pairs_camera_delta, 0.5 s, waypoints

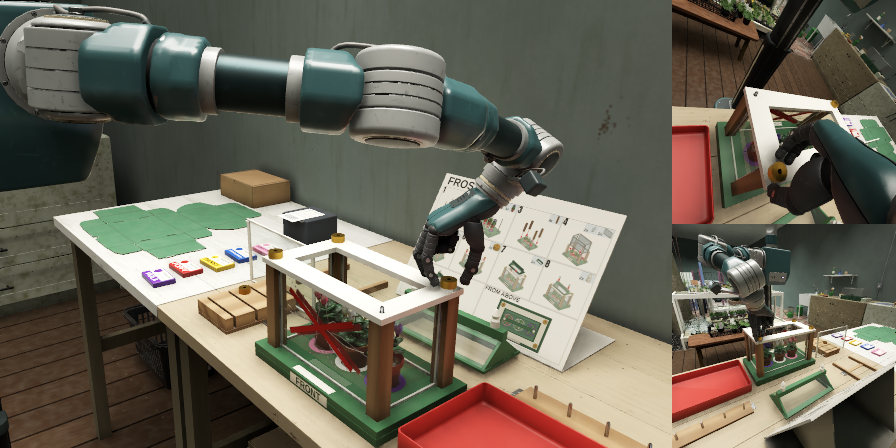R 174 80 908, -1 95 30, -100 -2 4, 31, tips 15 23 125, 24 70 125, 6 70 125, -10 40 66, -21 39 59. Base. Camera 565, 1 -95 -30

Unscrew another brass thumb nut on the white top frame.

position x=+0 y=+2 z=-1 rotation rx=-0.1 ry=+39.0 rz=+12.1 grip=-13 thumb thumb_x=+0 thumb_y=+8 thumb_z=+0 index index_x=+0 index_y=-6 index_z=+0 middle middle_x=+0 middle_y=-7 middle_z=+0 ring ring_x=+0 ring_y=+1 ring_z=+0 little little_x=+0 little_y=+0 little_z=+1 | base forward=+0 left=+0 turn_left=+0.0
